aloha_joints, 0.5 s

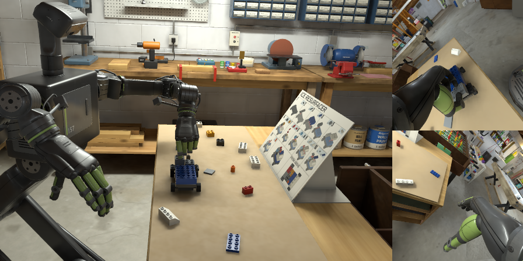R joints 95 100 -68 123 -91 79 -156, 355 -421 188, 0 0 -100, 100 0 0, 96, tips 15 -12 123, 21 106 124, 4 106 125, -13 107 122, -28 104 102. L joints 81 46 -76 113 94 -62 -9, 422 71 81, -1 -2 -100, -28 96 -2, 8, tips 18 -30 107, 18 -62 108, 6 -45 63, -10 -43 56, -22 -42 51. Torso joints 323. Base. Camera 710 -975 563, -21 92 -33, 97 24 5
[1.407, 0.811, -1.320, 1.970, 1.634, -1.079, -0.165, 0.08, 0.018, -0.030, 0.107, 0.018, -0.062, 0.108, 0.006, -0.045, 0.063, -0.010, -0.043, 0.056, -0.022, -0.042, 0.051, 1.655, 1.750, -1.181, 2.152, -1.581, 1.382, -2.720, 1.00, 0.015, -0.012, 0.123, 0.021, 0.106, 0.124, 0.004, 0.106, 0.125, -0.013, 0.107, 0.122, -0.028, 0.104, 0.102, 0.323, 0.000, 0.000, 0.000]

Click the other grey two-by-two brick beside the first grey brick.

[1.383, 0.804, -1.332, 1.961, 1.612, -1.060, -0.173, 0.00, 0.018, -0.038, 0.103, 0.020, -0.052, 0.104, 0.006, -0.044, 0.063, -0.010, -0.044, 0.056, -0.021, -0.042, 0.051, 1.655, 1.750, -1.181, 2.152, -1.581, 1.383, -2.719, 1.00, 0.015, -0.012, 0.123, 0.021, 0.106, 0.124, 0.004, 0.106, 0.125, -0.013, 0.107, 0.122, -0.028, 0.104, 0.102, 0.323, 0.000, 0.000, 0.000]
